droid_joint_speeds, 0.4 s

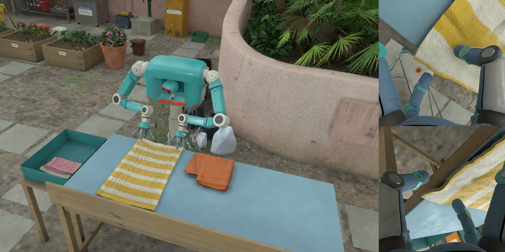R joints 6 36 -62 128 -7 -88 73, 304 -190 817, 47 -1 -88, 88 -7 47, 46, tips 0 -30 123, 94 0 111, 0 29 123, -91 0 113. L joints 45 31 -96 119 10 -87 -74, 324 95 812, 46 -3 -89, 88 -3 46, 45, tips 0 29 123, 95 0 110, 0 -29 123, -93 0 111. Torso joints 547. Base. Camera 1971 524 2095, -82 -18 -54, -24 97 5

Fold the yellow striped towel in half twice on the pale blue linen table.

[-0.03, 0.00, -0.01, -0.04, -0.03, 0.05, 0.01, 0.64, 0.000, 0.000, 0.000, 0.000, 0.000, 0.000, 0.000, 0.000, 0.000, 0.002, 0.000, 0.002, -0.03, -0.01, -0.03, -0.04, -0.04, 0.02, 0.01, 0.64, 0.000, 0.000, 0.000, 0.000, 0.000, 0.000, 0.000, 0.000, 0.000, 0.000, 0.000, 0.000, 0.000, 0.000, 0.000, 0.000]
